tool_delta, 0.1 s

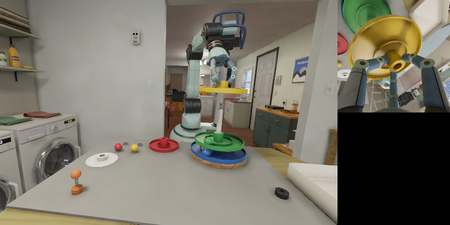R 216 -25 627, 10 90 -42, 22 -44 -87, 37, tips 0 -22 146, 25 14 147, -25 14 147. Base. Camera 321, 0 17 99, 100 -2 0

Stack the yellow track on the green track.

R520465505501504494485t500507497i487495495m514495495
